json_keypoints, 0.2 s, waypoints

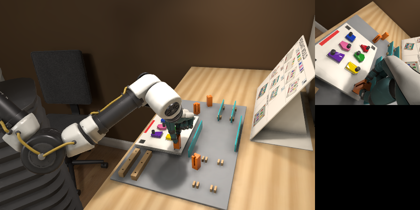R 520 -298 75, 0 0 -100, 76 64 0, 6, tips 15 32 124, 15 61 126, 7 45 62, -10 43 56, -22 42 51. Base. Camera 222 -856 559, 35 80 -49, 89 -45 -10
{"arm": {"points": [519.8, -298.2, 195.3, 509.9, -306.9, 75.3, 530.1, -289.9, 75.3], "thumb": [15.1, 31.6, 124.3], "index": [15.4, 61.1, 125.6], "middle": [6.7, 45.0, 62.5], "ring": [-10.4, 43.2, 55.5], "little": [-22.0, 41.9, 51.1]}, "base": [0.0, 0.0, 0.000]}

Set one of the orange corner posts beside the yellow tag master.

{"arm": {"points": [518.7, -298.4, 191.9, 511.9, -304.1, 71.8, 527.2, -291.3, 72.0], "thumb": [16.7, 45.4, 120.3], "index": [17.2, 48.6, 121.6], "middle": [6.6, 45.0, 62.5], "ring": [-10.6, 43.5, 55.3], "little": [-21.6, 41.8, 51.1]}, "base": [-0.1, -0.1, 0.000]}
